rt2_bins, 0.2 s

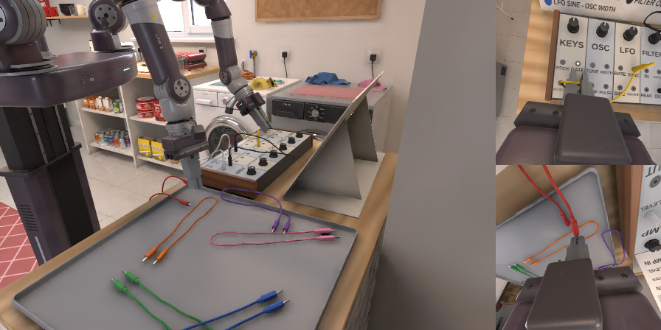R 408 -168 926, 16 -11 -98, 58 81 1, 2. L 535 253 934, 60 -28 -75, -44 -90 -1, 10. Base. Camera 655 -825 1286, -16 89 -42, 99 16 -3

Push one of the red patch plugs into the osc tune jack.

0 128 127 139 134 143 80 254 128 128 126 128 128 128 255 128 128 128
